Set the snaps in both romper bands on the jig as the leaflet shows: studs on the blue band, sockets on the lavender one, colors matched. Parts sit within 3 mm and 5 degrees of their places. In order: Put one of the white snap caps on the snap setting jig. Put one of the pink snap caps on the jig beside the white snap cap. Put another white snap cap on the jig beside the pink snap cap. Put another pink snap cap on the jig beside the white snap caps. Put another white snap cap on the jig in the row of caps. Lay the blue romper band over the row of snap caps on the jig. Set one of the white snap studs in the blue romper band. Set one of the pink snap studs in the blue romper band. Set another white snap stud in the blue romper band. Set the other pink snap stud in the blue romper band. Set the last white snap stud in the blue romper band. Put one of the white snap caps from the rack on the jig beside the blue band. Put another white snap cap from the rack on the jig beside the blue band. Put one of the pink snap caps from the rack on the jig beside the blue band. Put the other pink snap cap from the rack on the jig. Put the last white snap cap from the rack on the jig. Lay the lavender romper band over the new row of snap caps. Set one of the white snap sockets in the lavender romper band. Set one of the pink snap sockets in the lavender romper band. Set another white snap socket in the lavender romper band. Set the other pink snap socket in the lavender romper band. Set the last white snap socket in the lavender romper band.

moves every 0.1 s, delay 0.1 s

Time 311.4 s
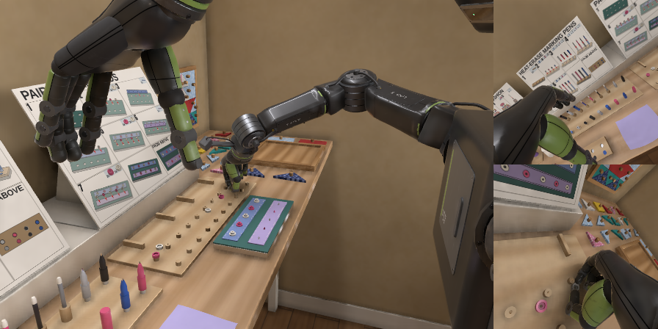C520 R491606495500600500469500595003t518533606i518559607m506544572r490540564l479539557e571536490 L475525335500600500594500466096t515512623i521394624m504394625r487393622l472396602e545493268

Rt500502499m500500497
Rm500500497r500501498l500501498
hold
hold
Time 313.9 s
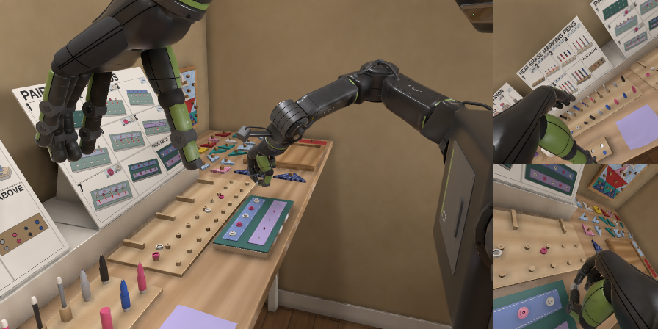C520 R511594476500600501455499589002t518534606i518558608m506544567r490542560l479540555e584531495 L475525335500600500594500466096t515512623i521394624m504394625r487393622l472396602e545493268

R524502478499495500500
R523501479499495500500
R517502485500496499500
R510503491500498499500
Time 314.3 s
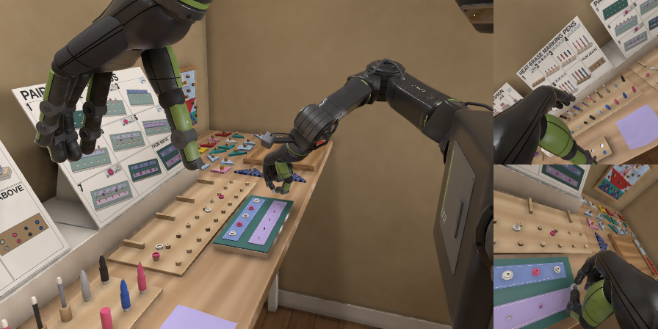C520 R520595466499600500448499586002t518534606i518558608m506544567r490542560l479540555e588531496 L475525335500600500594500466096t515512623i521394624m504394625r487393622l472396602e545493268

hold
R501500499
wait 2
R500500500
R500503500
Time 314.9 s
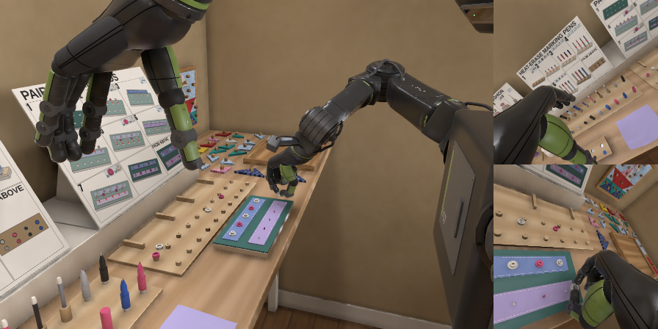C520 R522596465500600500448500585002t518534606i518558608m506544567r490542560l479540555e588531496 L475525335500600500594500466096t515512623i521394624m504394625r487393622l472396602e545493268

R499505500
R499505499t500502500i501496498
R500505499
R501505499
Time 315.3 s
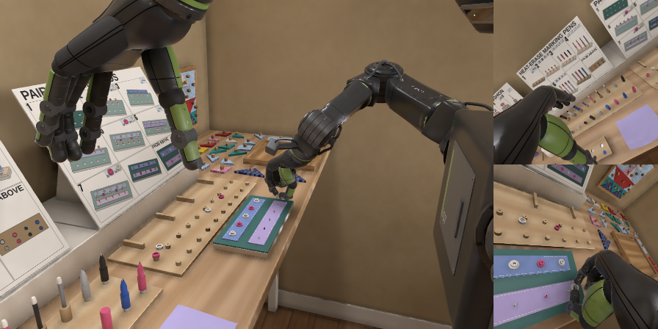C520 R521598465500600500448500585002t518534606i518558608m506544567r490542560l479540555e587532496 L475525335500600500594500466096t515512623i521394624m504394625r487393622l472396602e545493268

R501505499
R500505499
hold
hold
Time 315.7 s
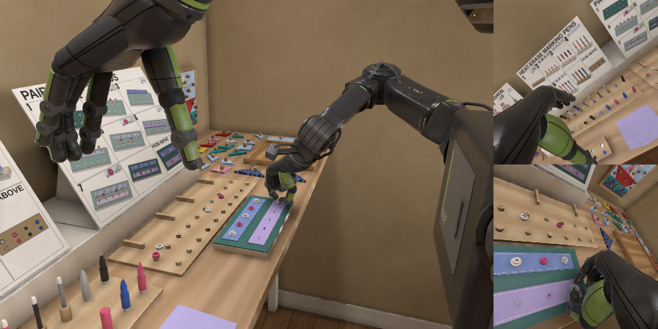C520 R521601464500600500448500585002t517533607i519557607m506544567r490542560l479540555e586533496 L475525335500600500594500466096t515512623i521394624m504394625r487393622l472396602e545493268

R501499500
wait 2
R501500501
R501501502
hold
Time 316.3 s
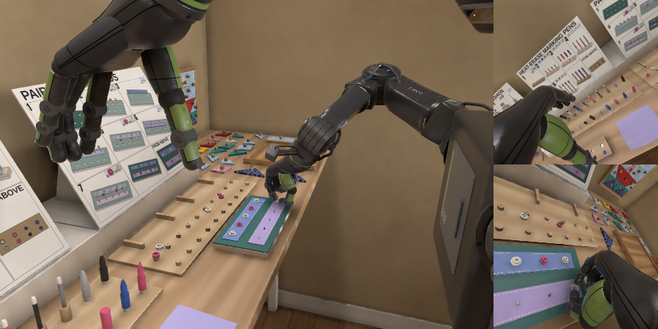C520 R521601465500600500448500585002t517533607i519557607m506544567r490542560l479540555e586533496 L475525335500600500594500466096t515512623i521394624m504394625r487393622l472396602e545493268

Ri500498499
R501499500
hold
hold
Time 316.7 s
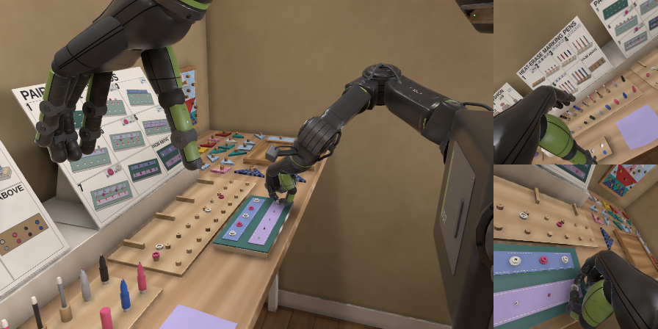C520 R521601465500600500448500585002t517533607i519557607m506544567r490542560l479540555e587534496 L475525335500600500594500466096t515512623i521394624m504394625r487393622l472396602e545493268

hold
hold
hold
R501500500
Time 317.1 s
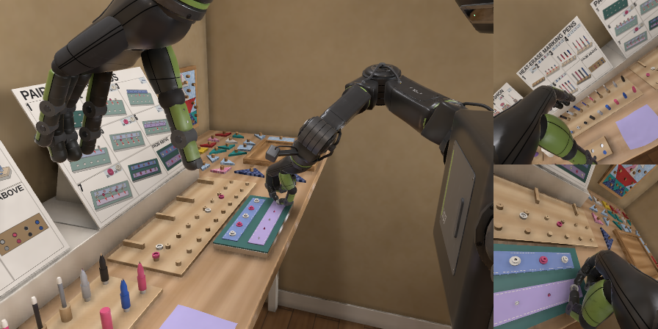C520 R522601465500600500448500585002t517533607i519557607m506544567r490542560l479540555e587534496 L475525335500600500594500466096t515512623i521394624m504394625r487393622l472396602e545493268

R501502501
R501503501
R501499500
hold
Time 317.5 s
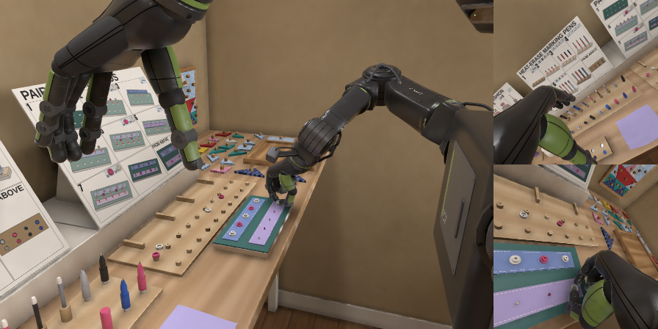C520 R522602465500600500448500585002t517533607i519557607m506544567r490542560l479540555e587534496 L475525335500600500594500466096t515512623i521394624m504394625r487393622l472396602e545493268

Rt500504498i500499500
hold
R500499500
hold
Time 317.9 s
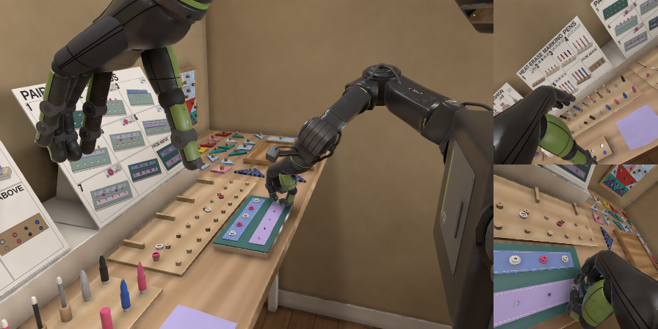C520 R522601465500600500448500585002t517534607i518557608m506544567r490542560l479540555e587534496 L475525335500600500594500466096t515512623i521394624m504394625r487393622l472396602e545493268

hold
hold
R500500501t501503499
R500501501
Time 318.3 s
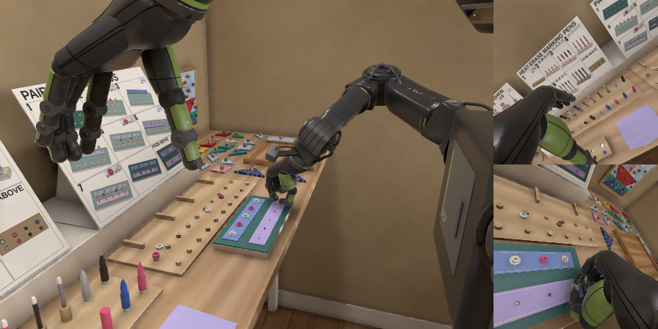C520 R522601465500600500448500585002t517534607i518557608m506544567r490542560l479540555e587534496 L475525335500600500594500466096t515512623i521394624m504394625r487393622l472396602e545493268

R501502500
hold
R500502501
R500502501
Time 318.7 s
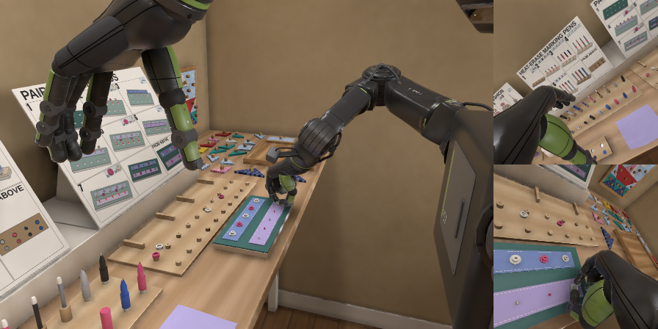C520 R522602465500600500448500585002t518534606i518557608m506544567r490542560l479540555e586534496 L475525335500600500594500466096t515512623i521394624m504394625r487393622l472396602e545493268

R500499500
R500499501
hold
hold
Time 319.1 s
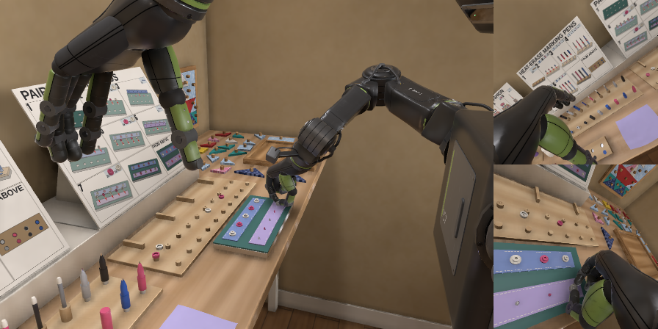C520 R522602465500600500448500585002t518534606i518557608m506544567r490542560l479540555e586534496 L475525335500600500594500466096t515512623i521394624m504394625r487393622l472396602e545493268

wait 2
Rt500502499
Rt500501500i500499500
Rt500499500i500501500
Rt500497500i500503500
Rt500495500i499506500
hold
Rt500499500i499504500m500500502r500500502l500500501
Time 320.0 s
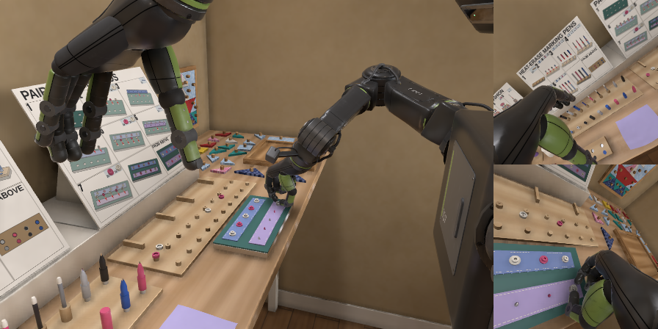C520 R521602465500600500448500585006t518531606i518560608m506544567r490542560l479540555e586534496 L475525335500600500594500466096t515512623i521394624m504394625r487393622l472396602e545493268

Rm500500504l500500502
Rm500500505
R501497500m500500504r500500502l500500502
R501494500r500500502
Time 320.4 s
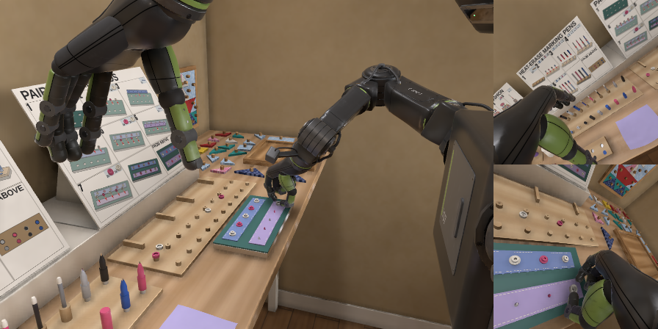C520 R521602465500600500448500585009t518530607i518564608m506543571r490542562l478540556e586534496 L475525335500600500594500466096t515512623i521394624m504394625r487393622l472396602e545493268

R501491500m500500502r500500502l500500502
R500490500r500500502
R500493500
Rr500499501l500499501
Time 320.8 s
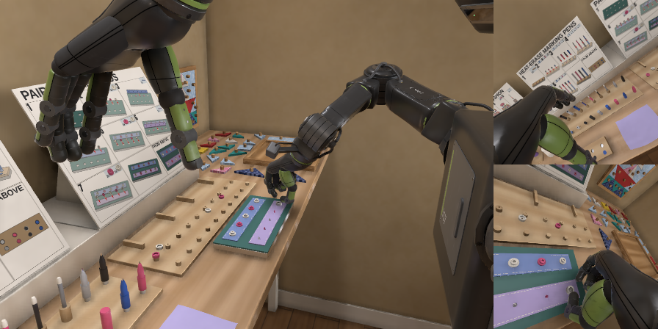C520 R522599465500600500448500585009t518530606i518564608m506543574r490542564l478540558e587533496 L475525335500600500594500466096t515512623i521394624m504394625r487393622l472396602e545493268

Rr500499501
hold
Rr500499501l501499501
R495499502500497500500
R486499505500493500500l501500500
R476499509500488500500
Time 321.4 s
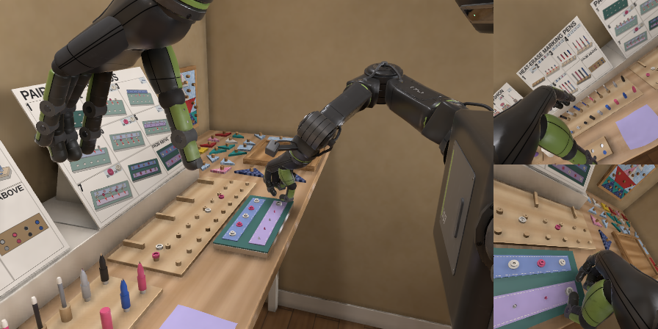C520 R520598465500600500446500584009t518530606i518564608m506543574r490540566l479539560e587533496 L475525335500600500594500466096t515512623i521394624m504394625r487393622l472396602e545493268

R467499513500484501500
R464500515500482501500
R464500516500481501500
R464499516500481501500e494500498
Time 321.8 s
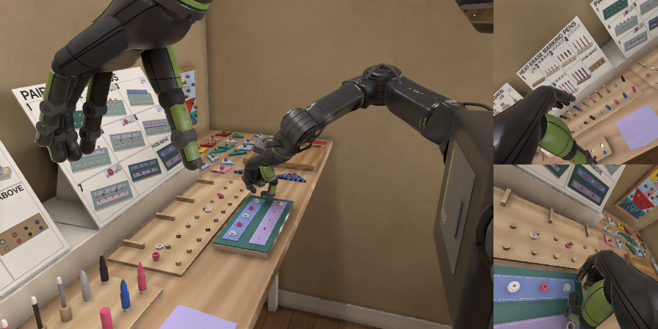C520 R507599471500600500429500571009t518530606i518564608m506543574r490540566l479539560e587534496 L475525335500600500594500466096t515512623i521394624m504394625r487393622l472396602e545493268

R463498516500481501500
R464499515500482501500
R467502514500483501500
R477505510500488501500
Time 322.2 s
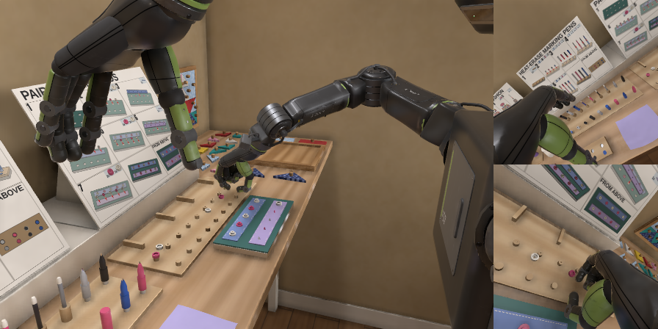C520 R491599478500600500413500548009t518530606i518564608m506543574r490540566l479539560e582534495 L475525335500600500594500466096t515512623i521394624m504394625r487393622l472396602e545493268

R489508505500495501500
R497506501
hold
R501500500
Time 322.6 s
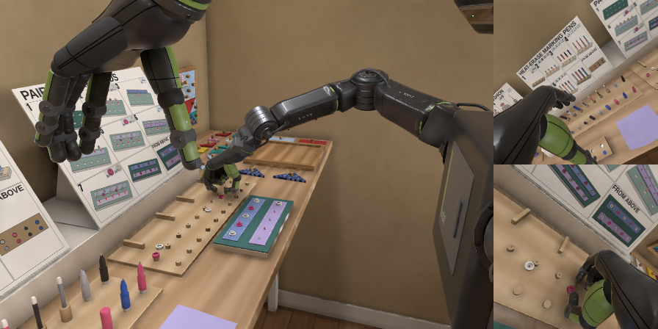C520 R485602481500600500408500538009t518530606i518564608m506543574r490540566l479539560e579536494 L475525335500600500594500466096t515512623i521394624m504394625r487393622l472396602e545493268

hold
hold
R501500500
R501502499
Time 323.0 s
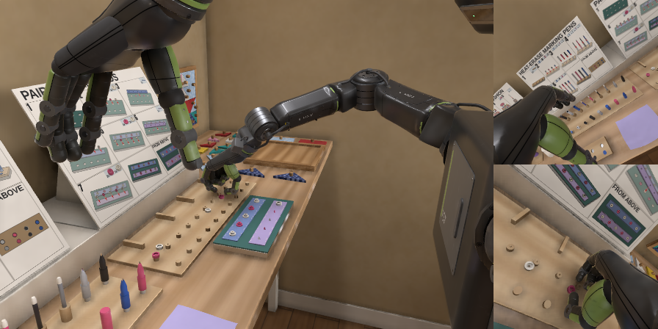C520 R485602481500600500408500539009t518530606i518564608m506543574r490540566l479539560e579537494 L475525335500600500594500466096t515512623i521394624m504394625r487393622l472396602e545493268

R501504499
R501505499
R501504500
R501503500
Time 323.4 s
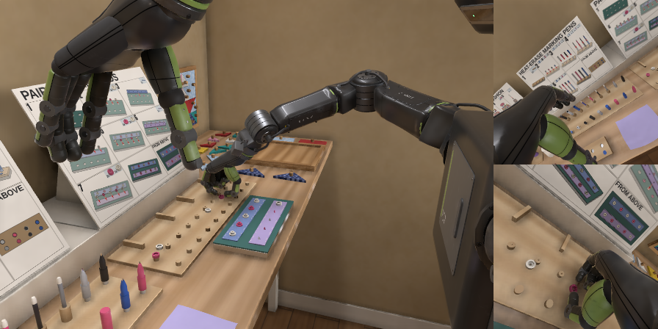C520 R485604481500600500408500539009t518530606i518564608m506543574r490540566l479539560e579537494 L475525335500600500594500466096t515512623i521394624m504394625r487393622l472396602e545493268

R501502500
hold
hold
Rt500505500i501495500
hold
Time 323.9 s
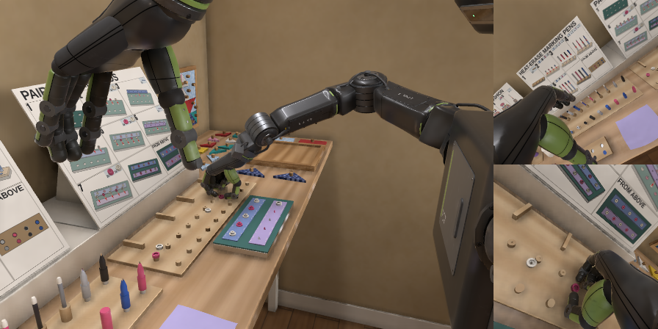C520 R485605481500600500408500539009t518530606i518564608m506543574r490540566l479539560e579538494 L475525335500600500594500466096t515512623i521394624m504394625r487393622l472396602e545493268

Ri501495500
Ri500495500
Rt500498499i500499499
R501500499t500499499i500499499m500500498r500500498l500500498
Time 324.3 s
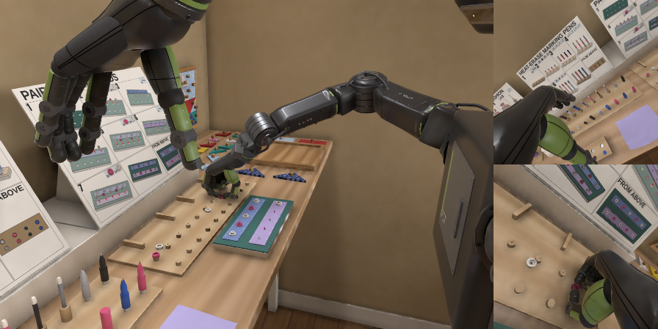C520 R485605481500600500408500539002t518534607i518559608m506543574r490540566l479539560e579538494 L475525335500600500594500466096t515512623i521394624m504394625r487393622l472396602e545493268

Rt500502499i500498499m500500497r500500497
Rm500500497r500500497l500500497
R501500500m500500497r500500497
Rm500500497r500501498l500501498
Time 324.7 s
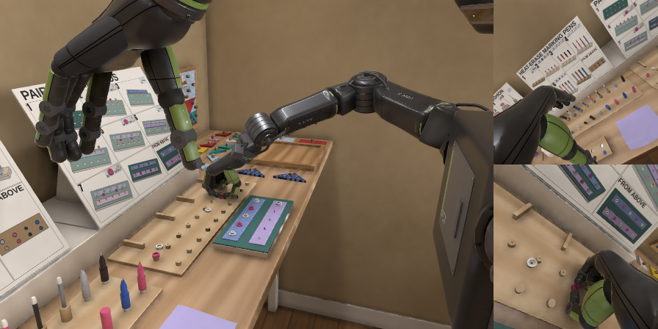C520 R485606481500600500408500539002t517533606i518558607m506543571r490540564l479539557e578538494 L475525335500600500594500466096t515512623i521394624m504394625r487393622l472396602e545493268

Rr500501498
hold
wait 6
R501496500
R501492500
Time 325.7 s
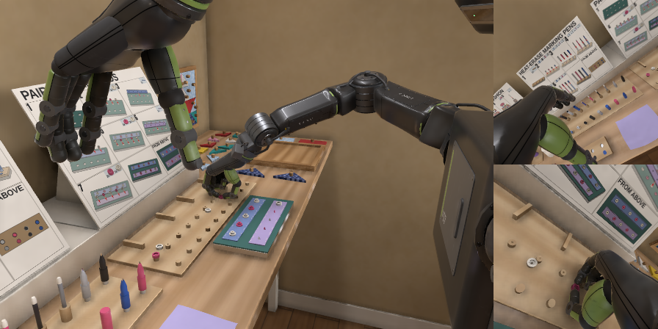C520 R485606481500600500408500539002t517534606i518558607m507543569r490541561l478540555e578538494 L475525335500600500594500466096t515512623i521394624m504394625r487393622l472396602e545493268

R501489500
R502489500
R503487498
R505485496
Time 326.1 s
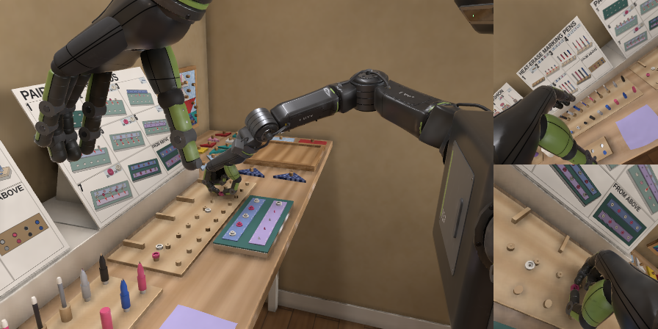C520 R485602481500600500408500539002t517534606i518558608m507543568r490541561l478540555e579537494 L475525335500600500594500466096t515512623i521394624m504394625r487393622l472396602e545493268

R510484492
R515484488500501500500
R520489484500502500500
R523495482500502500500
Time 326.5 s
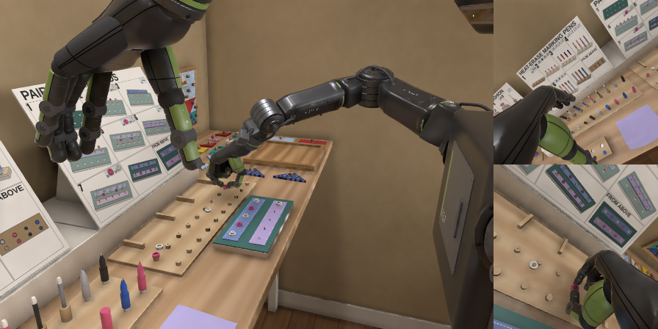C520 R489596478500600500408500539002t517534606i518558608m507543568r490541561l478540555e583535495 L475525335500600500594500466096t515512623i521394624m504394625r487393622l472396602e545493268

R525499481500502499500
R525500481500502499500
R526499480500502500500
R526499480500502500500e510497502
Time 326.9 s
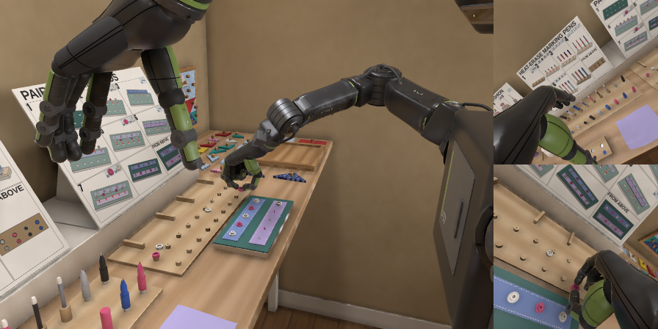C520 R499595469500600500409500542002t517534606i518558608m507543568r490541561l478540555e588534497 L475525335500600500594500466096t515512623i521394624m504394625r487393622l472396602e545493268

R526499480500502500500
R526499480500502499500
R525499481500502499500
R524501482499502499500
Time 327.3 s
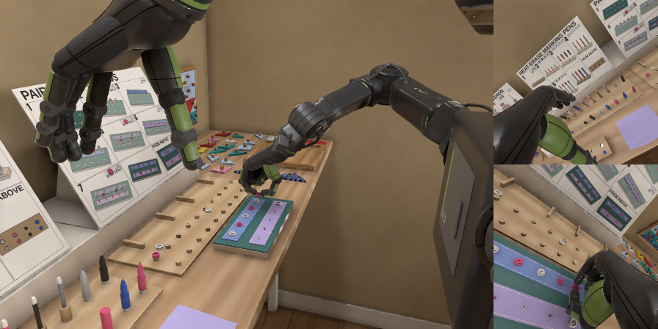C520 R510595461499600501411499545002t517534606i518558608m507543568r490541561l478540555e591534497 L475525335500600500594500466096t515512623i521394624m504394625r487393622l472396602e545493268

R517502487
R510503492500501500500
hold
hold
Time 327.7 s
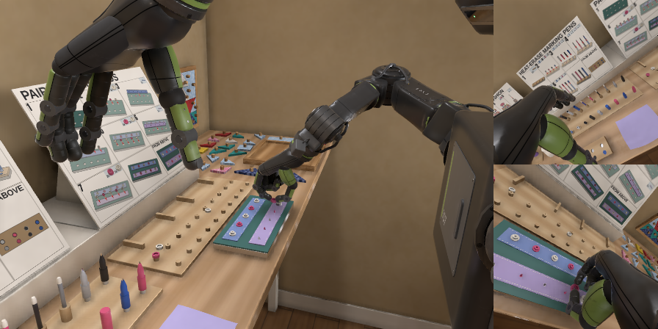C520 R517596455500600500412500547002t517534606i518558608m507543568r490541561l478540555e592534498 L475525335500600500594500466096t515512623i521394624m504394625r487393622l472396602e545493268

R501500500
hold
hold
R500501500
R500504500
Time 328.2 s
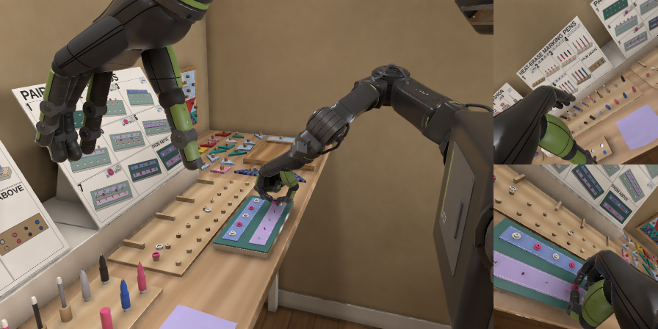C520 R518596455500600500412500547002t517534606i518558608m507543568r490541561l478540555e592534498 L475525335500600500594500466096t515512623i521394624m504394625r487393622l472396602e545493268

R501506500
R501505500
R501505500
R501505499t501503499i500498500
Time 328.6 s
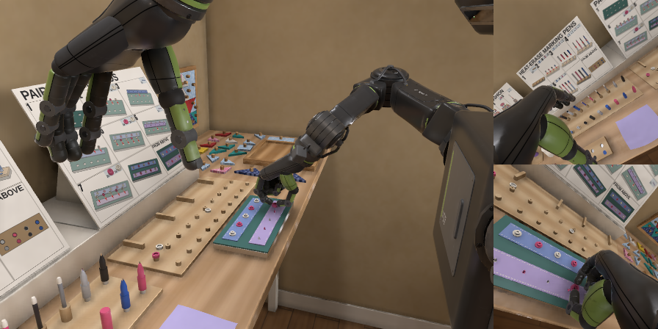C520 R518599455500600500412500547002t517534606i518558608m507543568r490541561l478540555e592535498 L475525335500600500594500466096t515512623i521394624m504394625r487393622l472396602e545493268

R501505499
hold
hold
R500499500
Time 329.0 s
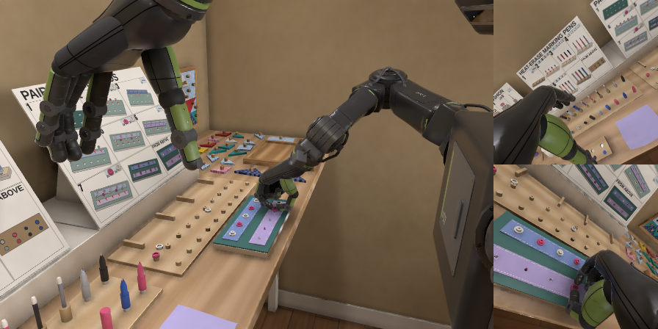C520 R518601455500600500412500547002t518534606i518558608m507543568r490541561l478540555e591536498 L475525335500600500594500466096t515512623i521394624m504394625r487393622l472396602e545493268

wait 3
R500499500
R500500500i500497499
R500501500
R501502500
R501502500
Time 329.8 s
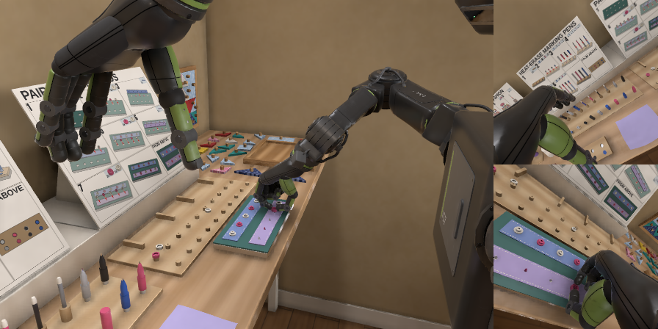C520 R518601455500600500412500547002t518534607i518558608m507543568r490541561l478540555e591536498 L475525335500600500594500466096t515512623i521394624m504394625r487393622l472396602e545493268

R501502500
hold
R500501499
Re498497499
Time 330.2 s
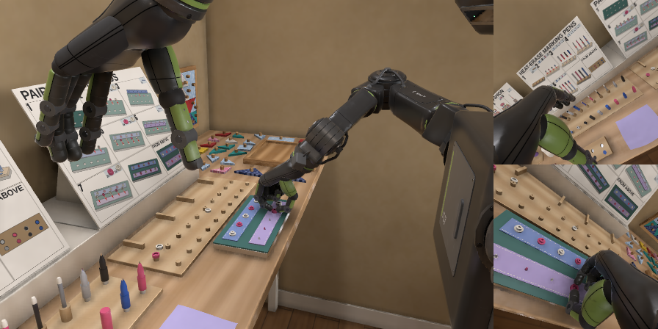C520 R518602455500600500412500547002t518534606i518558608m507543568r490541561l478540555e591537498 L475525335500600500594500466096t515512623i521394624m504394625r487393622l472396602e545493268

R500501500
hold
hold
hold
R500499500
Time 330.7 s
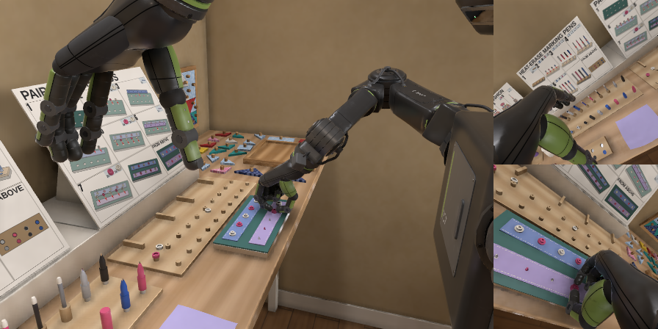C520 R518602454500600500412500547002t518534606i518558608m507543568r490541561l478540555e591536498 L475525335500600500594500466096t515512623i521394624m504394625r487393622l472396602e545494268

hold
R500500500
hold
hold
R500499500
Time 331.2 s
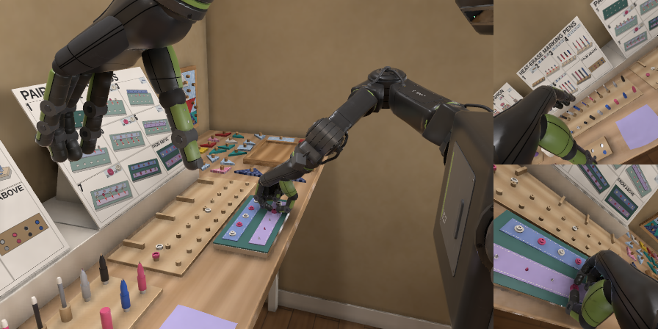C520 R518602454500600500412500547002t518534606i518558608m507543568r490541561l478540555e591536498 L475525335500600500594500466096t515512623i521394624m504394625r487393622l472396602e545494268

hold
hold
hold
Rt500501500i500498499
Rt500501500i500499500
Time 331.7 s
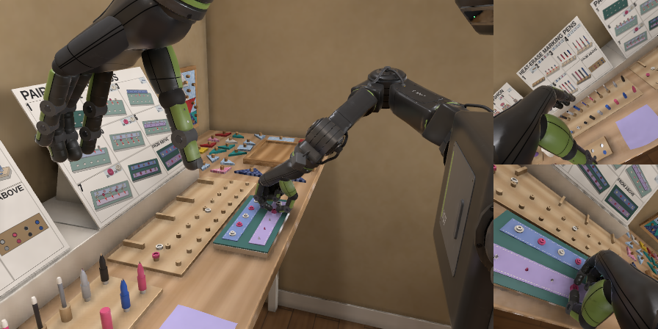C520 R518602454500600500412500547002t518534607i518557608m507543568r490541561l478540555e591536498 L475525335500600500594500466096t515512623i521394624m504394625r487393622l472396602e545494268

Rt500498500i500502500
Rt500496500i499504500
Rt500494501i499506500
Rt500498500i499506500m500500502r500500502l500500501
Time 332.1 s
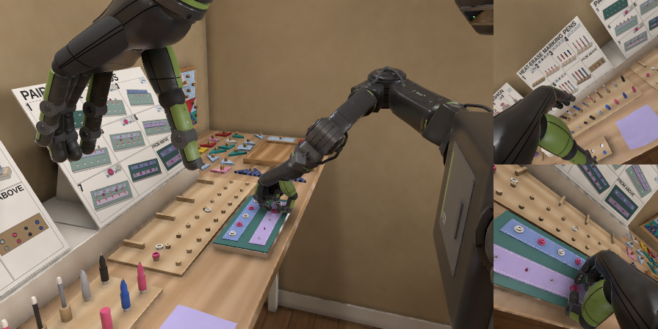C520 R517602455500600500412500547006t518531607i518560608m506543568r490541561l478540555e591536498 L475525335500600500594500466096t515512623i521394624m504394625r487393622l472396602e545494268

Rm500500504l500500502
Ri500501499m500500504r500499503
R501499500m500500503r500500502l500500502
R501497500m500500502r500500502
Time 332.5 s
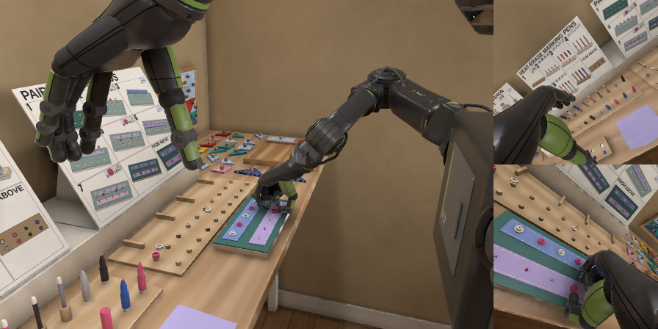C520 R517602455500600500412500547009t518530607i517565608m506543572r490540564l478540557e591536498 L475525335500600500594500466096t515512623i521394624m504394625r487393622l472396602e545494268

R501495500r500500502
R502492500
R502492500l501499501
R501495500
